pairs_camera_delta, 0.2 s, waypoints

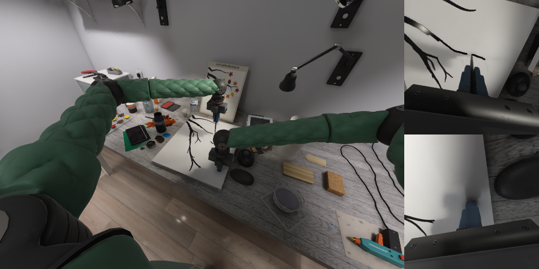R 89 179 728, 0 75 66, 91 27 -31, 0. L 86 -88 872, 0 76 65, 89 29 -34, 7. Base. Head 21 41. Camera 1403, 0 -75 -66

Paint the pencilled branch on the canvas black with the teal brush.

R: position x=+0 y=+2 z=+2 rotation rx=+0.0 ry=+0.0 rz=+0.0 grip=+1 | L: position x=-12 y=-3 z=+5 rotation rx=+0.2 ry=-1.2 rz=-0.5 grip=-7 | base forward=+0 left=+0 turn_left=+0.0
